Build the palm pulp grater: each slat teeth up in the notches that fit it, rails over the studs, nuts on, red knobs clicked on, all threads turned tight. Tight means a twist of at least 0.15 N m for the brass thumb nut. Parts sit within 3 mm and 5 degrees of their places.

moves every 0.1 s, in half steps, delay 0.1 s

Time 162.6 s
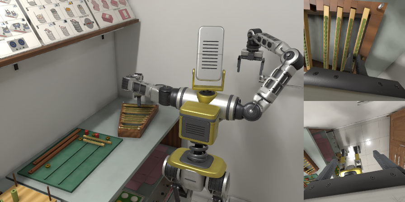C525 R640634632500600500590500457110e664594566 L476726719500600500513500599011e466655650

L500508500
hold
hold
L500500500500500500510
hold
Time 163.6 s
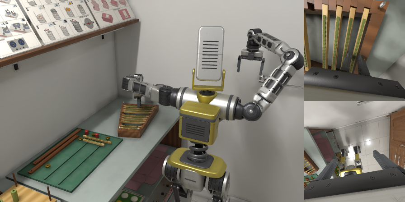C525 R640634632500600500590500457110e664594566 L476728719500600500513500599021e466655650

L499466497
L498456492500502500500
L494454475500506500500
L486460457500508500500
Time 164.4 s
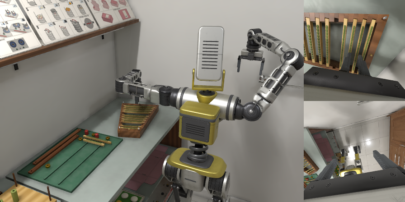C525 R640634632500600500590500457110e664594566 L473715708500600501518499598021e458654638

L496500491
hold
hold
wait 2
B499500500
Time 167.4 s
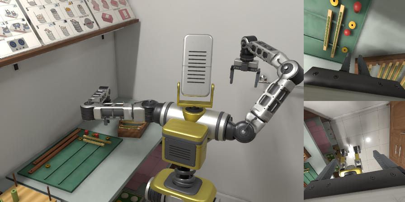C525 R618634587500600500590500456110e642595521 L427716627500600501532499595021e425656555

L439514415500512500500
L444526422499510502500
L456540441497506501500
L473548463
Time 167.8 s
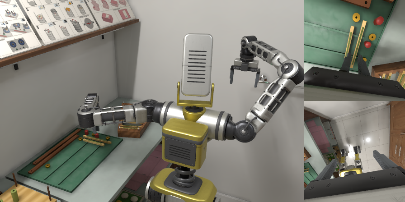C525 R618634587500600500590500456110e642594520 L416720612500600500539500592021e426656542

L487540483e503512488
L496526495e501512498
L500512500
hold
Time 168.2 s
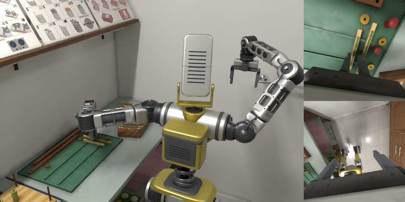C525 R618634587500600500590500456110e642595521 L414727608500600500539500592021e427658539

hold
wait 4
L499500502
hold
L502500501
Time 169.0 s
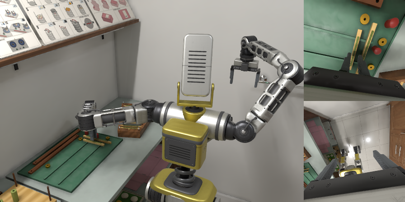C525 R618634587500600500590500456110e642594520 L413727609500600500539500592021e427658539

hold
L500500500
hold
L498506499
L497514498
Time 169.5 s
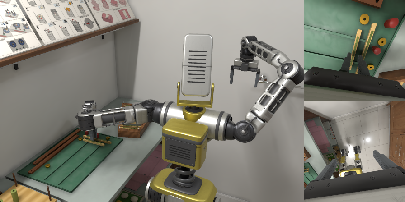C525 R618634587500600500590500456110e642594520 L414727609500600500539500592021e427658539

L497524501
L500528500
L500522500
L498514499
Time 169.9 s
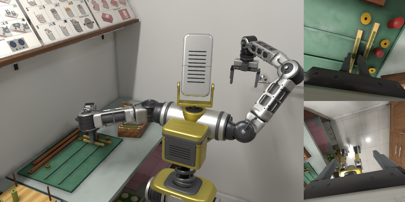C525 R618634587500600500590500456110e642594520 L413733608500600500539500592021e426659540

hold
L500502500
L500502500500502500479
hold
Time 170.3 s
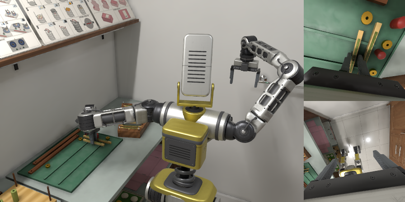C525 R618634587500600500590500456110e642594520 L413734609500600500539500592021e426659540

hold
hold
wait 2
L500488500
L500474500
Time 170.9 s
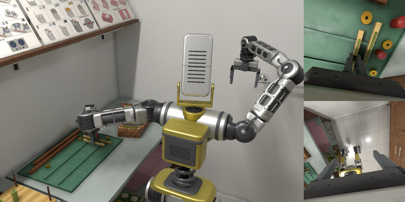C525 R618634587500600500590500456110e642594520 L413734609500600500540500592011e426659540

L504458500500498500500
L511444509e500494496
L530438525500496500500
L550440544500492500500
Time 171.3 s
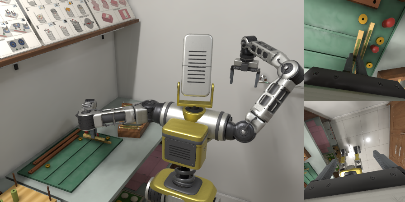C525 R618634587500600500590500456110e642594521 L416722611500600501538499592011e426657540

L568456557500490500500
L578476565500490500500
L578492568500488500500e496502570
L580498569500486500500e499504579
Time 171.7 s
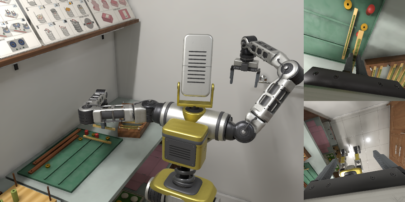C525 R618634587500600500590500456110e642594520 L432715625499600500530500595011e425656553

L580500569501486498500e505500582
L581500567501488498500e510496585
L581500567501488498500e516496586
L580504569500488500500e522498588
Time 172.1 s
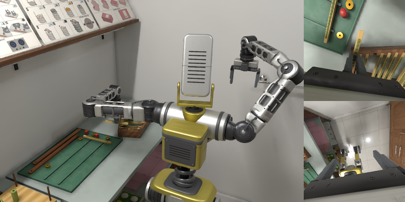C525 R618634587500600500590500456110e642594520 L450715640500600500521500598011e427655571

L577510567500488500500
L572520559500490500500
L555532545
L535538531501498498500
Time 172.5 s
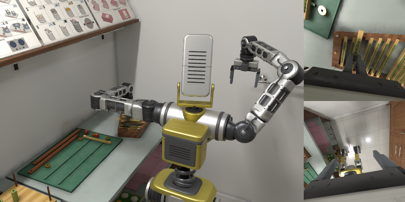C525 R618634587500600500590500456110e642594520 L464719651500600500514500599011e432654586

L517532515
L504522505
L499512502502500501500
L500504500
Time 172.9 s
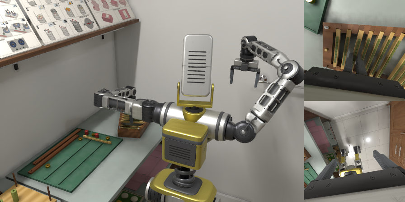C525 R618634587500600500590500456110e642594520 L467725655500600500513500599011e435655592

hold
hold
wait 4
L500502500
L500506500
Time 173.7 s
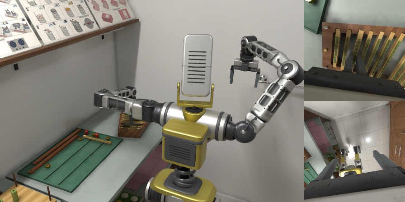C525 R618634587500600500590500456110e642594521 L467725654500600501513500599011e435655592

L500508500
L500510500
L500510500
L500510500
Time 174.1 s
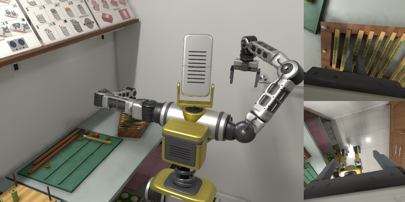C525 R618634587500600500590500456110e642594521 L467727655500600500513500599011e435655592

L500510500
L500510500
L500510500
hold
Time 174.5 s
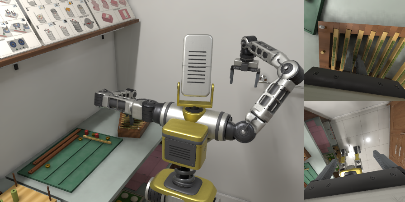C525 R618634587500600500590500456110e642594521 L467730655500600500513500599011e435655593

L501502498
hold
L500502500
hold
L500502500500500500510
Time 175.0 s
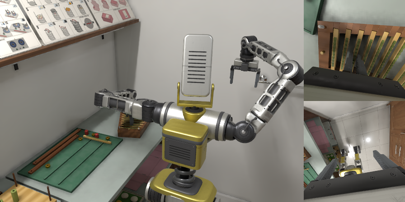C525 R618634587500600500590500456110e642594521 L467730654500600500513500599011e435655593

hold
hold
hold
L500492500
L500482500
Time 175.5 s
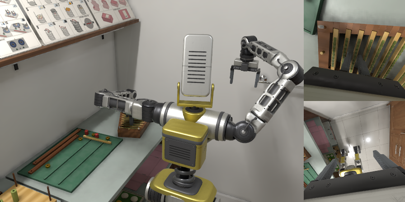C525 R618634587500600500590500456110e642595521 L467730654500600500513500599021e435655593

L495466497
L487450490
L468446476500504500500
L441454455500508500500
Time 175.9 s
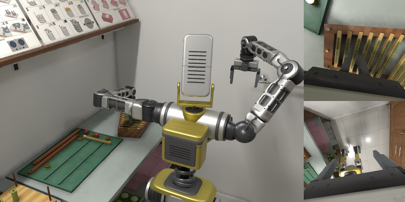C525 R618634587500600500590500456110e642594521 L466723653500600501513499599021e434654590

L423468442498512499500
L416484438498514499500e473508416
L414496437499514502500e479510415
L415500435499516502500e484506418
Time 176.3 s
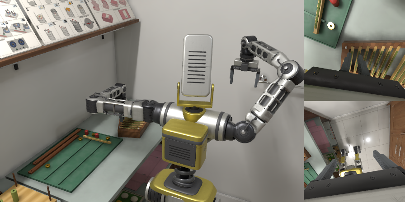C525 R618634587500600500590500456110e642595521 L448715640500600501523499597021e426655569

L415502435500516500500e490504419
L413504436500514500500e495506427
L416510438499514502500e499504432
L419522440499512502500e502502443
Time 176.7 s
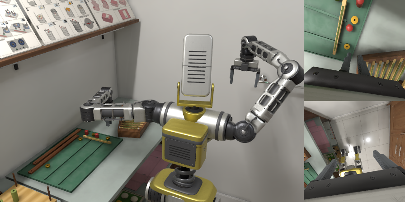C525 R618634587500600500590500456110e642594520 L432716628500600501533499594021e425656556

L434534451500510500500e503506455
L455544466
L476544481500502500500
L491532495
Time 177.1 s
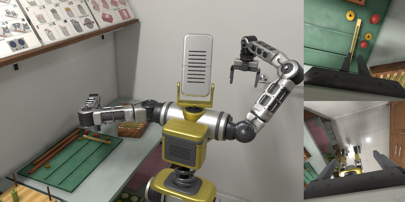C525 R618634587500600500590500456110e642594520 L418723617500600501539499592021e425657546

L498518499
hold
hold
hold
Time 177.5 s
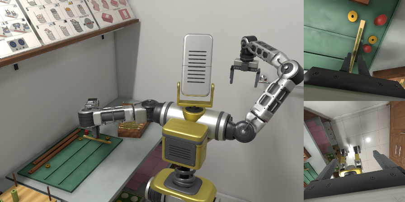C525 R618634587500600500590500456110e642594520 L417727616500600501540499592021e425658546

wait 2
L499508502
L499516502
L499522502
L499526502
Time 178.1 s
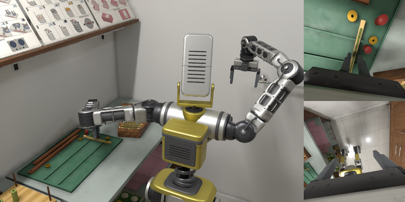C525 R618634587500600500590500456110e642594520 L416730616500600500540499592021e425658547

L500522500
L500514500
L500506500
L500502500
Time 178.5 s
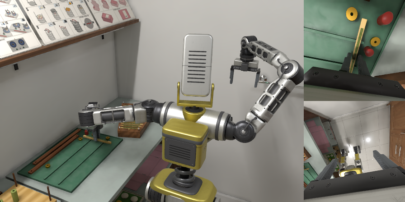C525 R618634587500600500590500456110e642594520 L416734616500600500540500592021e425659548

hold
L500500500500500500479
hold
hold
hold
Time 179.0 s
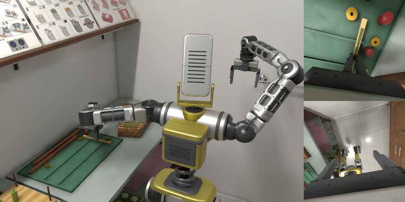C525 R618634587500600500590500456110e642594520 L416734617500600500540499592011e425659548

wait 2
L500488500
L500474500
L503460502
L508446510e500498500
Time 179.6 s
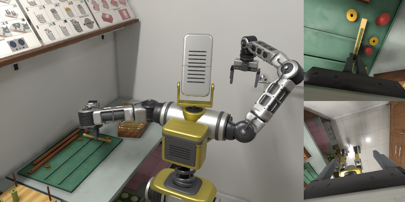C525 R618634587500600500590500456110e642594520 L417729617500600501540499592011e425657547

L522438529498496499500
L539440551500494500500
L552458569499494502500
L559476577500492500500
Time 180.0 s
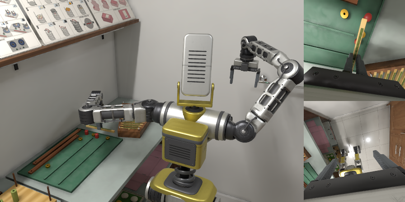C525 R618634587500600500590500456110e642594520 L424717627500600500536500593011e425656555

L560490583500490500500e506500583
L562498584500490500500
L563500585500490500500
L563500582500490500500
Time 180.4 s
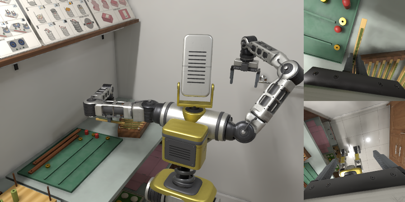C525 R618634587500600500590500456110e642595521 L438715645500600500529500596011e428655574

L563500582500490500500
L562500584503490499500
L562500584503490499500
L563500582500490500500
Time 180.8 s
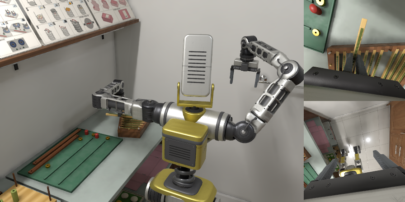C525 R618634587500600500590500456110e642595521 L452715663500600500522500598011e436654593

L562500584500492500500
L562502584502492501500e568494581
L560510578502492501500e574496575
L555520572502494501500e579504566
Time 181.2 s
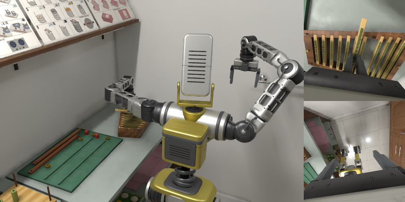C525 R618633587500600500590500456110e642594520 L464716679500600500516500599011e447654607

L541532557
L527538537500498500500
L513532517
L503522507
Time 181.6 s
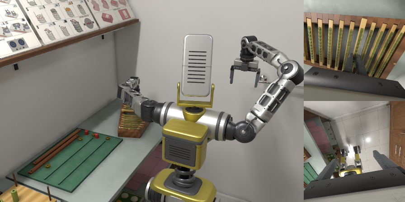C525 R618634587500600500590500456110e642594520 L472724690500600499513501599011e464657620

L499510502
hold
L500500500
hold
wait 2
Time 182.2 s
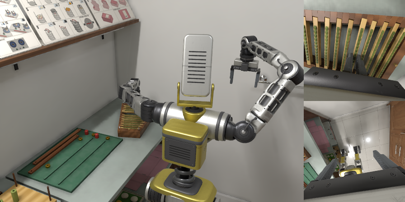C525 R618634587500600500590500456110e642594520 L472725691500600500513500599011e465658620

hold
L501502498
hold
L500506500
L500508500
L502510501
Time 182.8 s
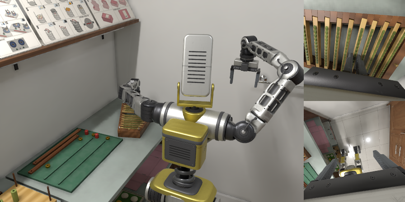C525 R618634587500600500590500456110e642594521 L472726690500600500513500599011e465658620

L502510501
L500510500
L500510500
L500510500
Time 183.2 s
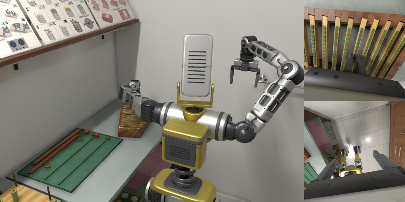C525 R618634587500600500590500456110e642594521 L472728690500600500513500599011e465659620

L500508500
L500506500
L500504500
hold
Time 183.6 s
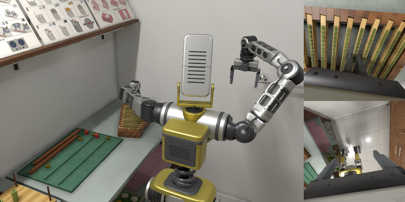C525 R618634587500600500590500456110e642594521 L472729690500600500513500599011e466660620

hold
L500500500
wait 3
L500500500500500500510
hold
hold
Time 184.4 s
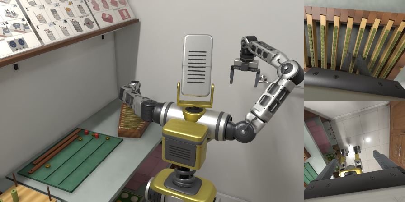C525 R618634587500600500590500456110e642595520 L472729690500600500513500599021e465660620

hold
L500496500
L500488500
L495472497500500500505
L487454490500498500500
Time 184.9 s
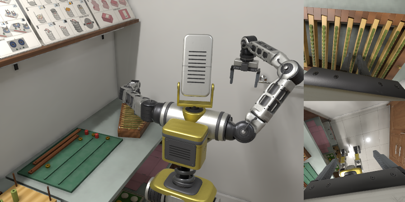C525 R618634587500600500590500456110e642594521 L472726690500600500513500599022e464658620

L474446477503494499500
L449452457503488499500
L428466441501482498500
L419482433500478500500
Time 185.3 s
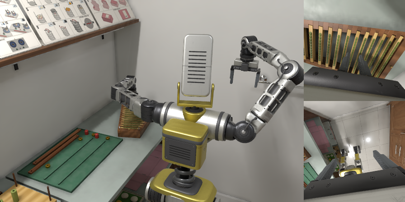C525 R618634587500600500590500456110e642594521 L464717683500600501507499600026e455655614

L417494432500476500500
L417498432500474500500
L417500432503474499500
L417500432503472499500
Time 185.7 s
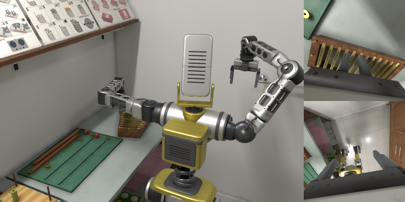C525 R618634587500600500590500456110e642595521 L443715667500600503485497599026e436654593

L417500432502470501500
L417500432502470501500e470504429
Re497502501 L417502432502468501500e474508431
L417500432502468501500e480508432
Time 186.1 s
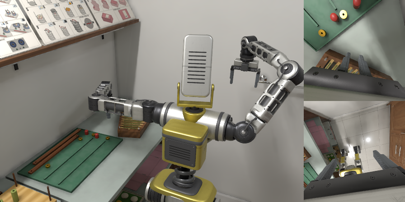C525 R618634587500600500590500456110e642595521 L427715653498600504466495594026e430654581

L416500434502468501500e483502439
L417502432502468501500e488504439
L417500432502468501500
L417500432502468501500
